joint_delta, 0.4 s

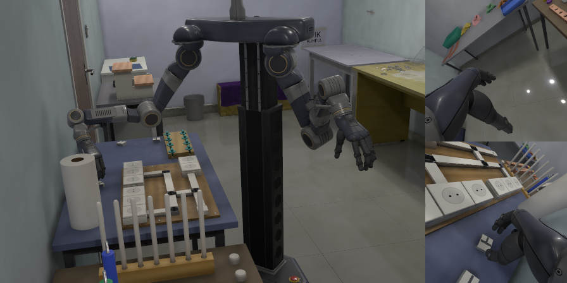R joints 52 41 -24 53 52 -100 -101, 466 -408 58, 1 0 -100, 32 95 0, 43, tips 15 18 124, 23 76 125, 6 76 125, -10 40 66, -21 39 60. L joints 105 27 -49 120 16 -99 16, 268 537 216, 0 0 -100, -50 -87 0, 96, tips 15 12 123, 21 -106 124, 4 -106 125, -13 -107 122, -28 -104 102. Torso joints 652. Base. Camera 1607 1015 772, -76 -56 -33, -58 81 -6

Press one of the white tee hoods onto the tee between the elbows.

R498506499482503498483499t500501500i500501500m500500501r500500500l500500500 B500500500
